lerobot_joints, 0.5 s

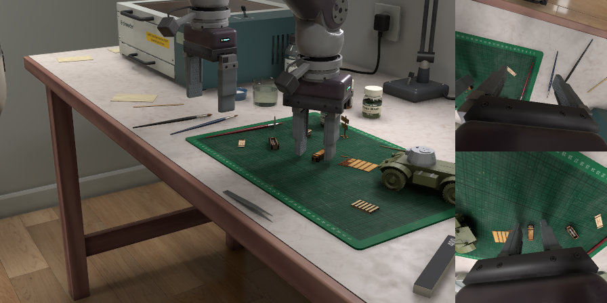R joints -11 78 9 40 1 51 -18, 615 -80 26, 4 2 -100, -48 88 0, 39. L joints -10 52 18 73 0 37 10, 533 106 79, 0 0 -100, 0 100 0, 94. Torso joints 756. Camera 3 -748 374, 52 77 -37, 83 -55 0
{"right_j1.pos": -11.0, "right_j2.pos": 78.3, "right_j3.pos": 8.7, "right_j4.pos": 39.8, "right_j5.pos": 0.6, "right_j6.pos": 50.6, "right_j7.pos": -18.0, "right_grip.pos": 41, "left_j1.pos": -10.0, "left_j2.pos": 52.1, "left_j3.pos": 18.0, "left_j4.pos": 72.6, "left_j5.pos": -0.1, "left_j6.pos": 37.3, "left_j7.pos": 10.0, "left_grip.pos": 100, "t1.pos": 756.4}

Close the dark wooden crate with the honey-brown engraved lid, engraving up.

{"right_j1.pos": -10.8, "right_j2.pos": 68.8, "right_j3.pos": 11.3, "right_j4.pos": 46.7, "right_j5.pos": 0.8, "right_j6.pos": 50.4, "right_j7.pos": -18.3, "right_grip.pos": 42, "left_j1.pos": -10.0, "left_j2.pos": 52.0, "left_j3.pos": 18.0, "left_j4.pos": 72.6, "left_j5.pos": -0.1, "left_j6.pos": 37.3, "left_j7.pos": 10.0, "left_grip.pos": 100, "t1.pos": 756.4}
